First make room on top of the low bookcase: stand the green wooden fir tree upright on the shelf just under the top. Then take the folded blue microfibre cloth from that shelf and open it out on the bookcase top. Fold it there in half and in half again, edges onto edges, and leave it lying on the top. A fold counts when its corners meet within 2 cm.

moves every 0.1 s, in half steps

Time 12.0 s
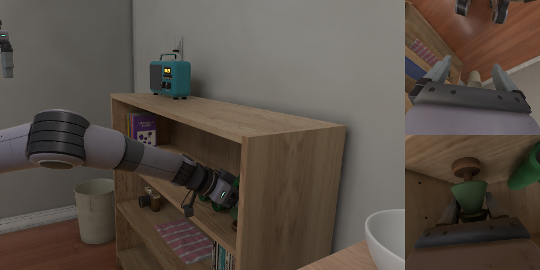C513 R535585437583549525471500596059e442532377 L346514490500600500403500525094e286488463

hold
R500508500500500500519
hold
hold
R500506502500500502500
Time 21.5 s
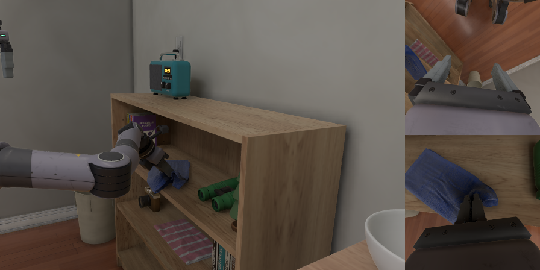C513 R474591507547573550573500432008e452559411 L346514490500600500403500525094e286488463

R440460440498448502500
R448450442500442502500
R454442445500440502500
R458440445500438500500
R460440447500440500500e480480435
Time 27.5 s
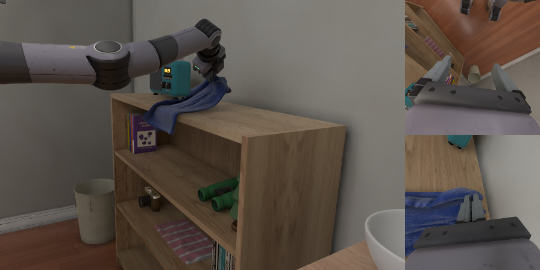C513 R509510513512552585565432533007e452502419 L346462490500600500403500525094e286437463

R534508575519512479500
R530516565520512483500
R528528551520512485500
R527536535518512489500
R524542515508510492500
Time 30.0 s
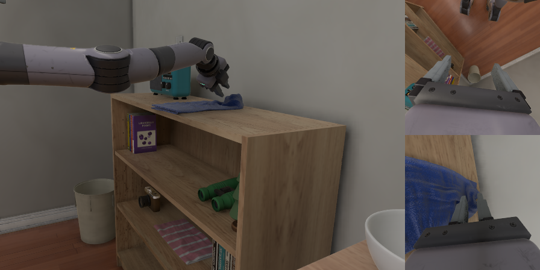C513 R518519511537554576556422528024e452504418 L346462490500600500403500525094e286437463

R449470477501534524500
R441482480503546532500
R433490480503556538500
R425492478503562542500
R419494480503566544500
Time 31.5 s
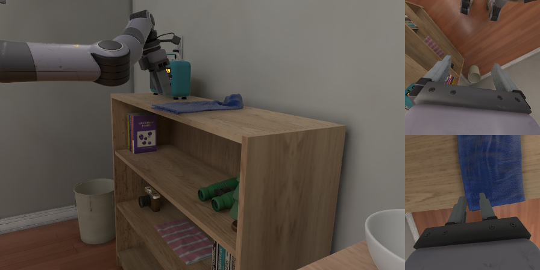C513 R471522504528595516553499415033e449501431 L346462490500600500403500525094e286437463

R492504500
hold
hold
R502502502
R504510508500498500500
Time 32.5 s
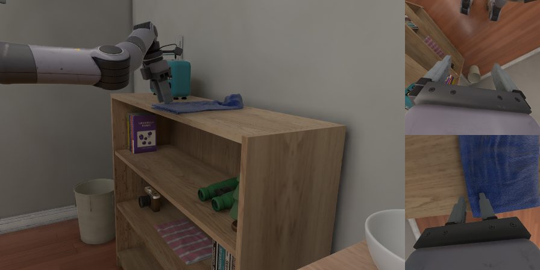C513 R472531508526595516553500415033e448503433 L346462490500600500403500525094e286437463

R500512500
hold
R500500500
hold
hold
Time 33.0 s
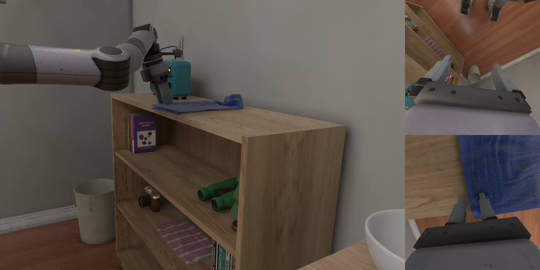C513 R472532508526595516553500415033e448504432 L346462490500600500403500525094e286437463

R500504500
R500506500
hold
hold
R500502498500500500490
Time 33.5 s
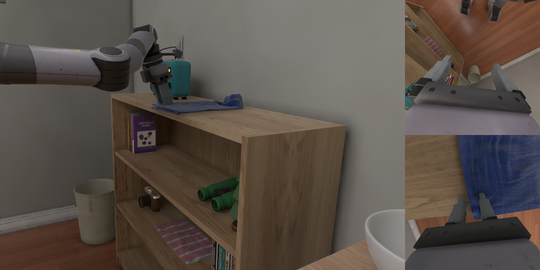C513 R472532508526595516553500415033e448504432 L346462490500600500403500525094e286437463

R502502498500500500479
R504502494
R506502492500500500467
R508502490
R508502490
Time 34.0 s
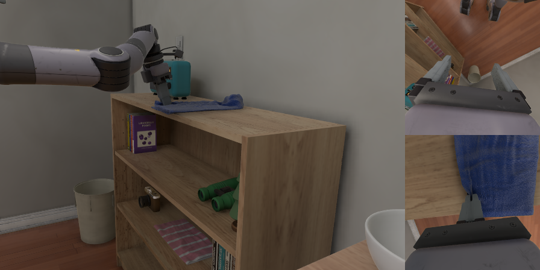C513 R473532506527595517553500415003e449504431 L346462490500600500403500525094e286437463

R506502492
R504502494
R504502496
hold
hold
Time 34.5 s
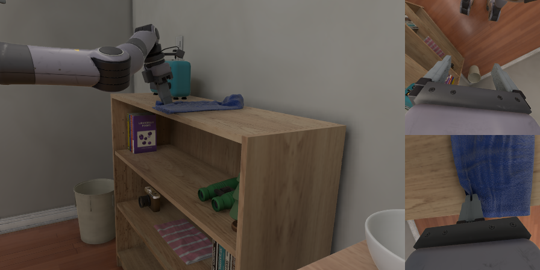C513 R474532505526595517553500415003e449504429 L346462490500600500403500525094e286437463

hold
R502494496
R504482492502500502500
R508464486504500504500
R511450480506500504500
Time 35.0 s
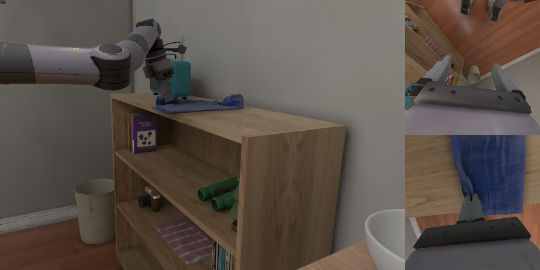C513 R475527503525595518553502415003e449503428 L346462490500600500403500525094e286437463

R517440469508500504500
R521436461508500506500
R528434447512500508500
R536438435516502510500
R542448421518502511500
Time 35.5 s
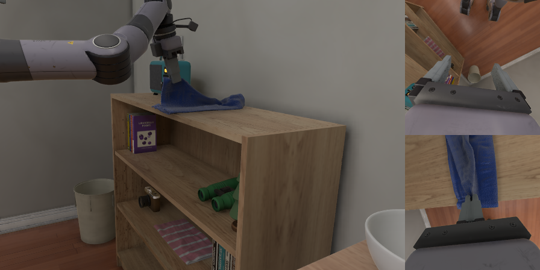C513 R482511490519594528552515416003e452499419 L346462490500600500403500525094e286437463

R545458415520500513500
R547476409520500513500
R549492406522502513500
R549512408522502513500
R547526411520500513500
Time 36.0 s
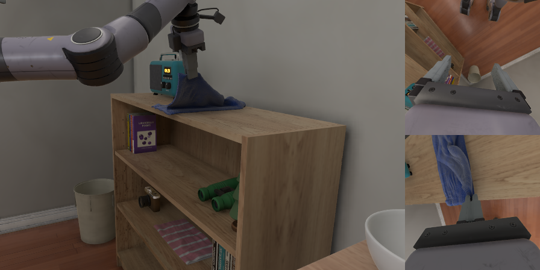C513 R494508466509589546548536420003e452498397 L346462490500600500403500525094e286437463

R544544417518500513500
R540554425518500511500e480496425
R532562437514500510500e480504441
R525562451512500508500
R517562465508500506500
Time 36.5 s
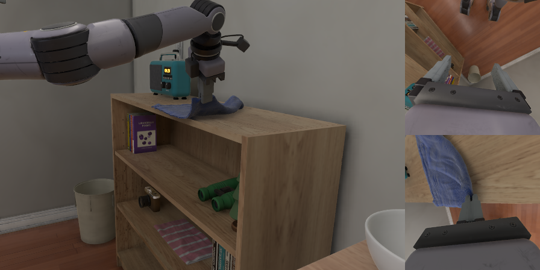C513 R503523450502582557545550426003e447498379 L346462490500600500403500525094e286436463

R513556474506502504500
R507542482
R506526488502500502521
R502512496
hold
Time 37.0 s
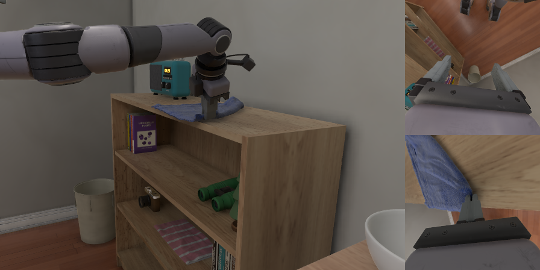C513 R505531446501581559544553427003e445498375 L346462490500600500403500525094e286436463

R500500500
R500500500
hold
hold
hold
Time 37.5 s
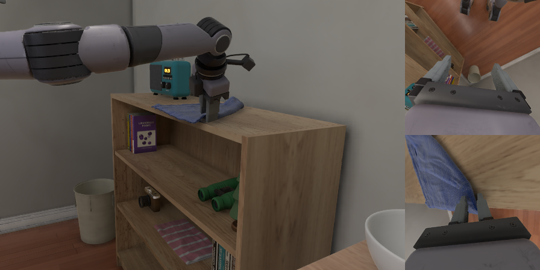C513 R505530446501581559544553427024e445498376 L346462490500600500403500525094e286436463

R500494494
R500482490
R500464484
R501452482
R504452500498500494500
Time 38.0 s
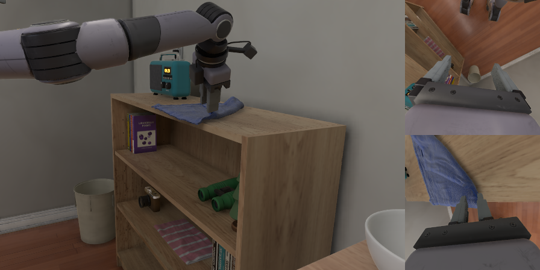C513 R505523443501581559544553427024e445497375 L346462490500600500403500525094e286436463

R505460530496500486500
R506474566489500478500
R511484592487500474500
R511490610485500470500
R511492612485500470503
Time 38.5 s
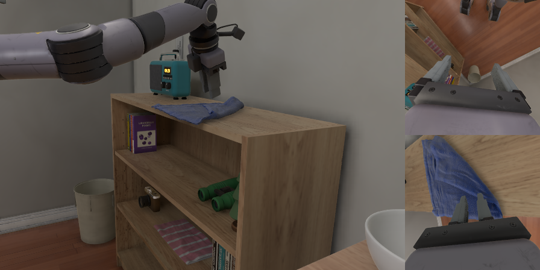C513 R507517463518585550553534422024e449497387 L346462490500600500403500525094e286436463

R507496612487500470500
R503504608487502470506
R497514604487502470500
R491520598487500472504
R487526592489500476500
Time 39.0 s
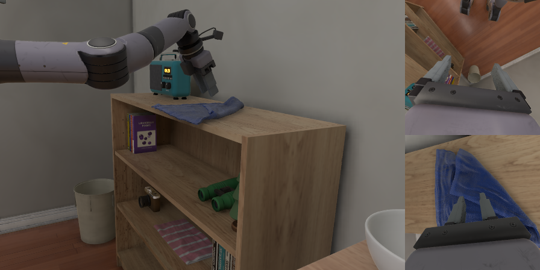C513 R507520490539583540558511419034e452501408 L346462490500600500403500525094e286436463

R487524586491500478500
R490520566493500482500
R493512544494500488500e495500534
R497506520
R498500508500500498503
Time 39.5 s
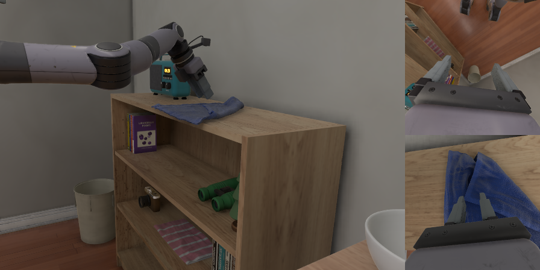C513 R505524503549580535559500419034e451502421 L346462490500600500403500525094e286437463

hold
hold
hold
R500500498500500500503
hold
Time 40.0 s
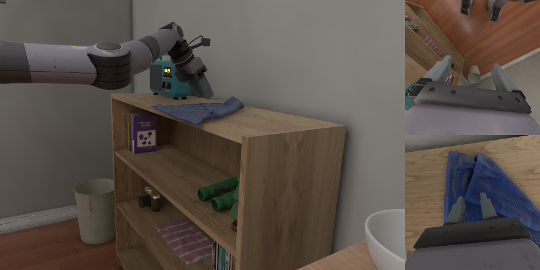C513 R505524503549580535559500419037e451502421 L346462490500600500403500525094e286437463

hold
hold
R502502506500494502500
R502506514498486506500
R501508522496476510500
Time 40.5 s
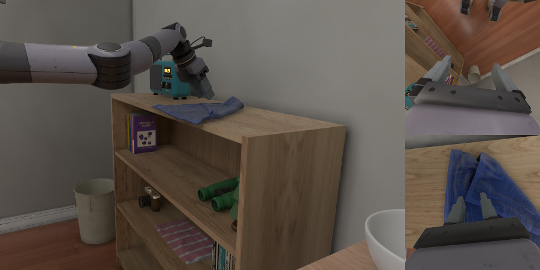C513 R505525505544581538564501423037e451502422 L346462490500600500403500525094e286437463

R501510526496470512500
R503512526494468514500
R503514526494470514500
R499518520496476510500
R498522512498484506500
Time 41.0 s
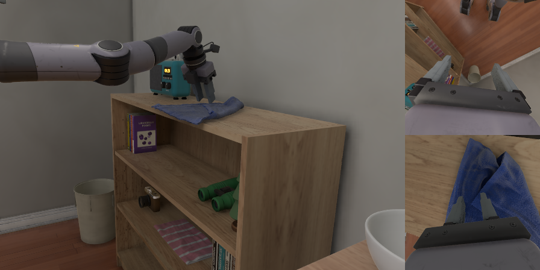C513 R505529511525587544580507441037e448501433 L346462490500600500403500525094e286437463

R500522504
R500518502
R502510500
hold
hold
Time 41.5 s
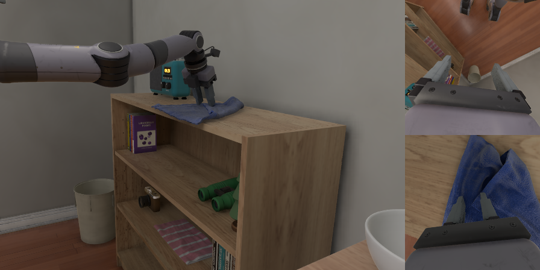C513 R505531511523587544581507442037e448501434 L346462490500600500403500525094e286437463

hold
R502504500500500500487
R504502498500500500475
R508502496
R512502492500500500463
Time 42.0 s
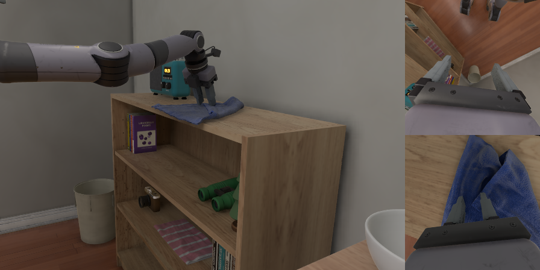C513 R506531511523587544582507443031e448501434 L346462490500600500403500525094e286437463

R512502492
R512502492
R510502494
R510504494
hold
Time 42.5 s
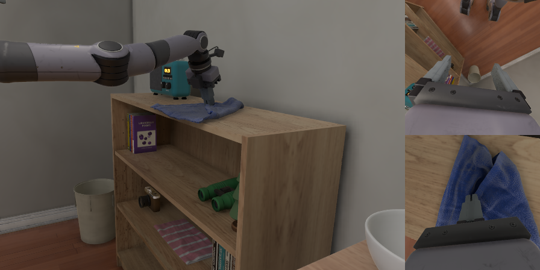C513 R508531509523587544582507443002e448501434 L346462490500600500403500525094e286437463

hold
hold
R506494496500502498500
R512482492502504496500
R522464485504508494500
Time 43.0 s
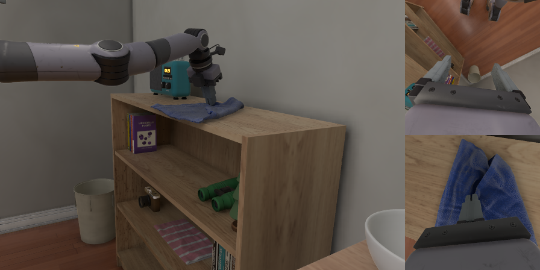C513 R510529508526586545581506441002e448500433 L346462490500600500403500525094e286437463

R529448481506512490500
R543438469508518486500
R561436456511522480500
R578444444515528474500
R590454435517534467500
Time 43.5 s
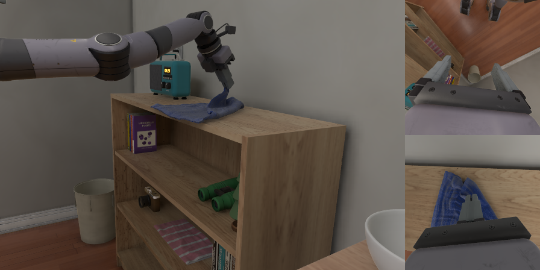C513 R525514497548575545568500427002e450497426 L346462490500600500403500525094e286437463

R598472431519538465500
R600490429521538465500
R598512431519536465500
R594528433519534467500
R582544442517532471500
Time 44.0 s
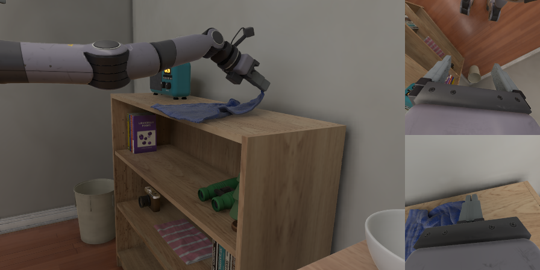C513 R550515479580549534540498409002e452502415 L346462490500600500403500525094e286437463

R569554450513526476500
R549558465509520482500
R535556475508514488500
R522542485506510492500
R514528490502506496522
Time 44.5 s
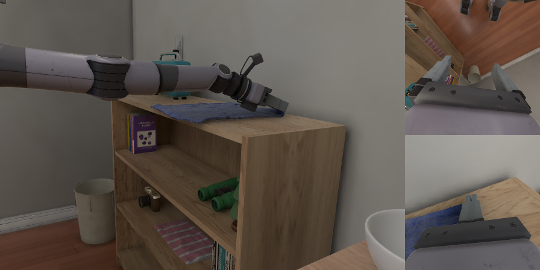C513 R561528471590535525527500404002e451508417 L346462490500600500403500525094e286437463

hold
hold
R500502500
hold
hold
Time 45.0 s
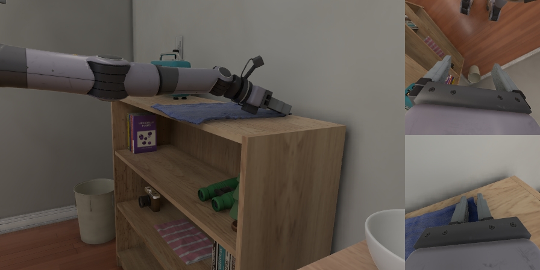C513 R561529471590535524526500403024e451508418 L346462490500600500403500525094e286437463

hold
hold
R500492496
R498480492
R489466482500500504500
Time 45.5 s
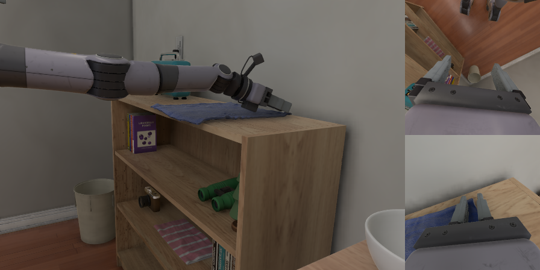C513 R561527470590536524526500403024e452508417 L346462490500600500403500525094e286437463

R477460473496498510500
R455460465493494520500
R431464464487490530500
R413470461483488539500
R403478459481486543503
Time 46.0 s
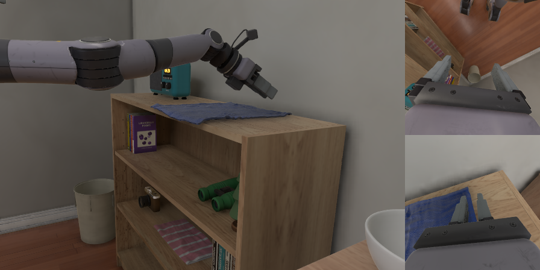C513 R545517461577558526533497406024e452501400 L346462490500600500403500525094e286437463

R401490457481486545500
R401504455481486547504
R403518453481488547500
R404526451481488545500
R408528451481488543500
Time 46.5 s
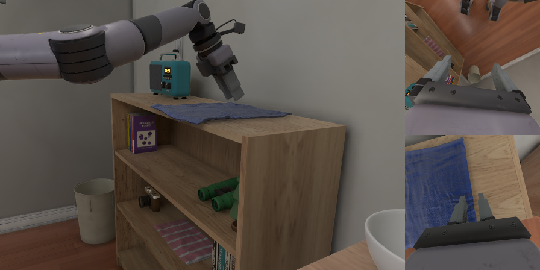C513 R519520449546586521546498411028e450497388 L346462490500600500403500525094e286437463

R415528453483488541503
R433522464487490532500e493502478
R455514477491494522500
R478508491
R492504496
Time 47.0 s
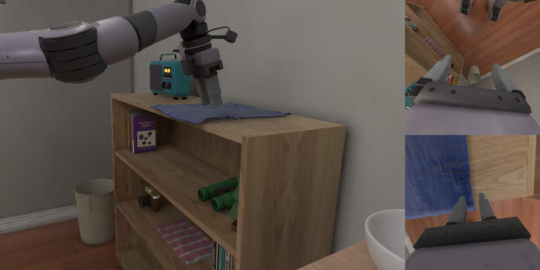C513 R507524442527595516551500414031e448497383 L346462490500600500403500525094e286437463

hold
hold
R502514504504502502500
R504526508506504504500
R506540508506506504500
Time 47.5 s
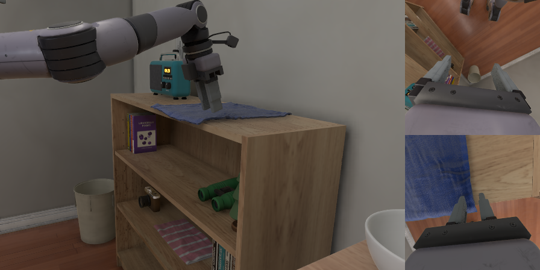C513 R507527443525595518550503413031e448497382 L346462490500600500403500525094e286437463

R506544508506506504500
R504536504
R500524500
R498512500
hold
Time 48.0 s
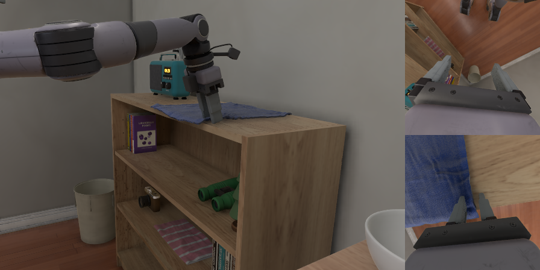C513 R508533444525595520547506412031e447496381 L346462490500600500403500525094e286437463

hold
R500506502498500502490
R500502502498500500480
R498502506
R494502510498500500469
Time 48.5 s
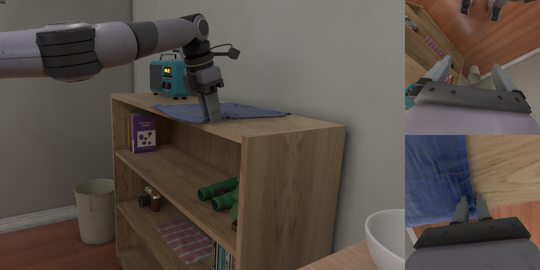C513 R507533445525595520547506412007e447497381 L346462490500600500403500525094e286437463

R494502512
R494504510
R496504508500498500500
R496504508
hold
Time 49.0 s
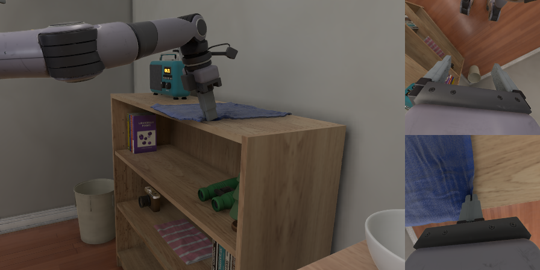C513 R506533446525595520547506412002e448497382 L346462490500600500403500525094e286437463

R498504504
hold
hold
hold
R498494504
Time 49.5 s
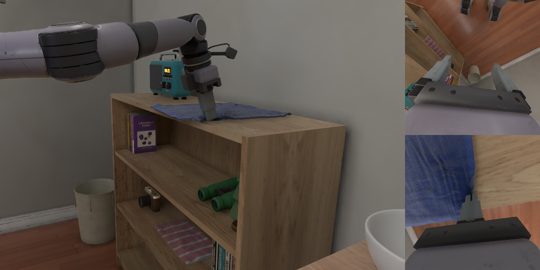C513 R506532447525595520547506412002e448497382 L346462490500600500403500525094e286437463

R494482510498500500500
R489464518496500498500
R483448527494500496500
R477436539492500494500
R470432551490500494500
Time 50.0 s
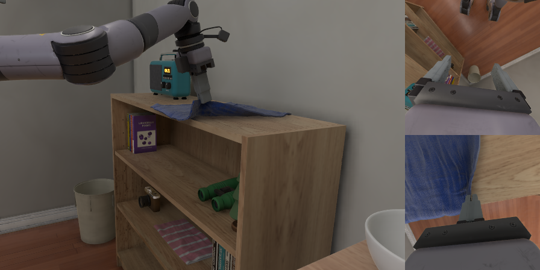C513 R502521453527595515548500412002e450498389 L346462490500600500403500525094e286437463

R460434565486498492500
R454438575484498490500
R454454573484498490500e503494592
R458468565484498490500e498480574
R460476563486498490500e494464556
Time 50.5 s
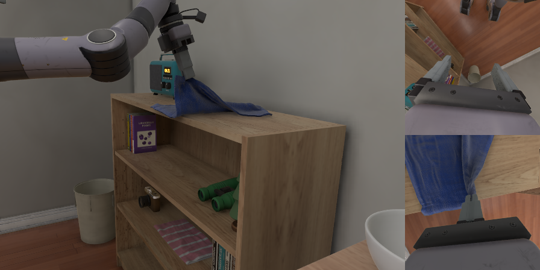C513 R491508471534594503549485414002e452497411 L346462490500600500403500525094e286437463

R454486575484498490500e490454564
R446496584482498489500e484456573
R445516586480498489500e480472579
R450532578482498489500e478482573
R462544561486498492500e482492557
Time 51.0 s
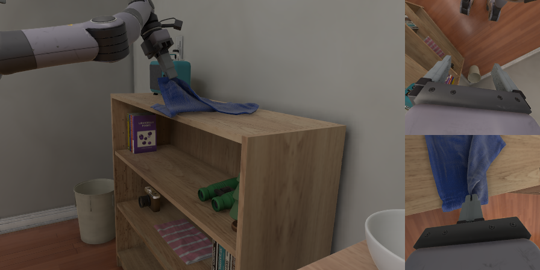C513 R478512491543590489548467419002e448488430 L346462490500600500403500525094e286437463

R471544545490498494500e485500540
R483538529
R488528516498500498500
R496514506
hold
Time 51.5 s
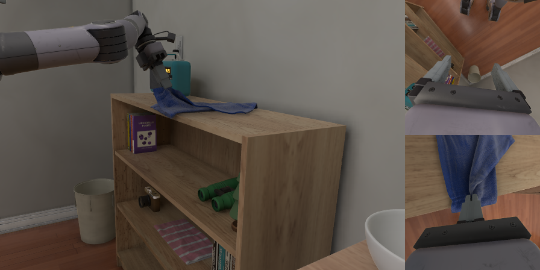C513 R474519497545588486547463420002e446489436 L346462490500600500403500525094e286437463

R500500500498500500500
hold
hold
R496506506496500498500
R492514510494500496500
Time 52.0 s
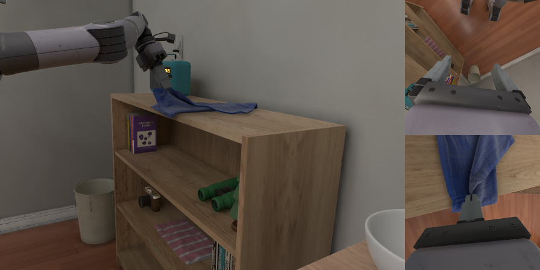C513 R474519498545588484547462421002e445489437 L346462490500600500403500525094e286437463

R488524516490500492500
R487530520488500490500
R483532525486500490500e481496535
R483532523486500492500e479494539
R487524518490500492500e483496529
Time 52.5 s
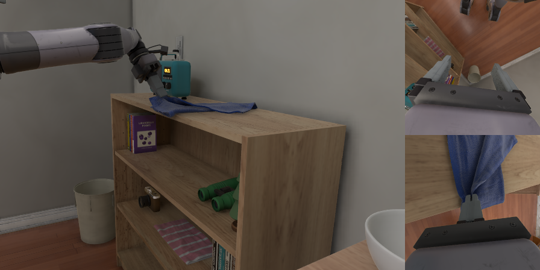C513 R470527503551582475544450425002e441489445 L346462490500600500403500525094e286437463

R490520512492502494522e485500524
R494510506
hold
R500498500
hold
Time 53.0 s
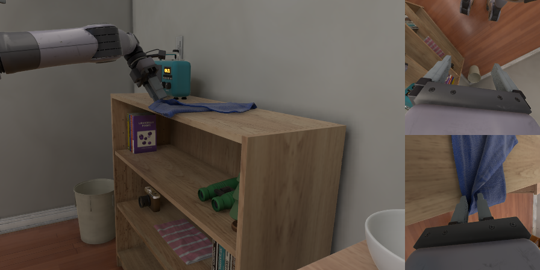C513 R469529504552581472542447426024e439489448 L346462490500600500403500525094e286437463

hold
hold
hold
R496492502
R492480504
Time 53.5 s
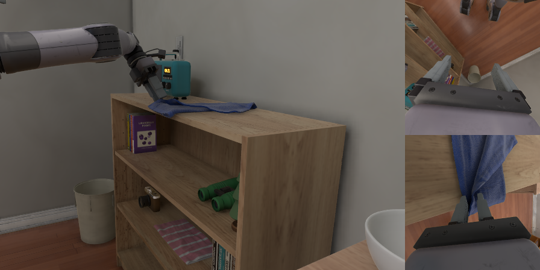C513 R468528505552580472542447426024e439489448 L346462490500600500403500525094e286437463

R486464508e488470508
R484454508502500500500e486460508
R498452502506502500500e492460494
R522462491512504500500e503466478
R555476476520506499500e523480451
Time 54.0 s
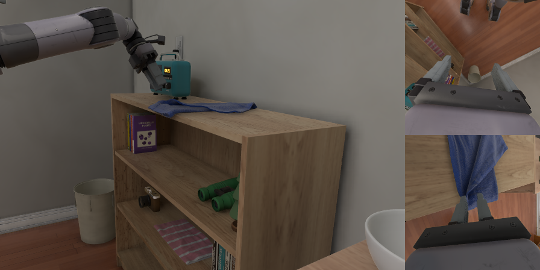C513 R469517505552582476541452423024e438480447 L346462490500600500403500525094e286437463

R581486466528506499500e536494435
R597494457530508499500
R601496457532508499500
R599500455532508497500
R593506451530508497503
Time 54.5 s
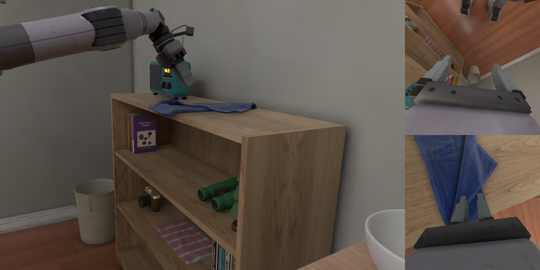C513 R494517494552585496534475409024e447482430 L346462490500600500403500525094e286437463

R586516447528506497500
R580522446528506499506
R574526446528506499500
R569526450524506497500
R553520460518504497500
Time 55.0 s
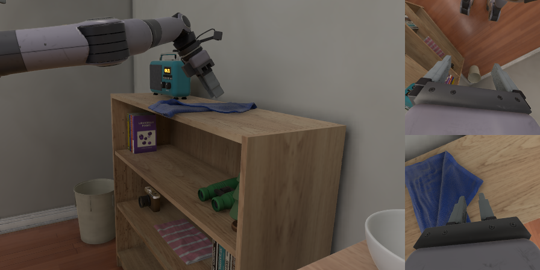C513 R514522480554584513528496404030e452490412 L346462490500600500403500525094e286437463

R533514475512504500500
R516508488
hold
hold
hold
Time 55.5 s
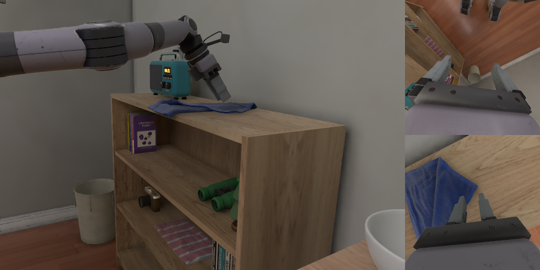C513 R517524478554583515527500404030e452492409 L346462490500600500403500525094e286437463

hold
hold
R498500502
hold
hold
